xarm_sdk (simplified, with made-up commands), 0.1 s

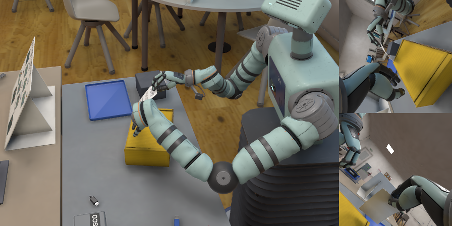R 511 -140 185, 77 -3 -64, 64 -2 77, 0, tips 13 33 104, 17 41 105, 4 43 105. L 584 42 138, 36 -11 -93, 13 99 -6, 16, tips 13 -25 104, 18 -54 105, 4 -54 105. Base. Camera 536 1090 1025, -5 -79 -61, -100 6 0
right.set_servo_cartesian([511.1, -140.0, 184.5, 129.8, -0.1, 87.9])
right.set_gripper_position(0)
right.move_thumb(12.8, 33.2, 103.6)
right.move_index(17.0, 41.5, 105.1)
right.move_middle(4.1, 42.8, 104.8)
left.set_servo_cartesian([584.3, 42.0, 138.5, -176.1, 22.0, 173.7])
left.set_gripper_position(169)
left.move_thumb(12.9, -25.0, 104.4)
left.move_index(17.8, -53.6, 104.9)
left.move_middle(3.5, -53.7, 105.4)
base.move(0.0, 0.0, 0.0)

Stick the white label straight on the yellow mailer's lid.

right.set_servo_cartesian([517.3, -87.5, 182.9, 130.4, 0.0, 84.9])
right.move_thumb(13.9, 41.7, 100.5)
right.move_index(16.9, 34.7, 101.9)
right.move_middle(4.2, 40.2, 103.5)
left.set_servo_cartesian([584.2, 42.2, 138.4, -176.1, 22.0, 173.7])
left.set_gripper_position(171)
left.move_thumb(13.0, -24.8, 104.5)
left.move_index(17.8, -53.8, 105.0)
left.move_middle(3.6, -53.9, 105.5)
base.move(0.0, -0.1, 0.0)
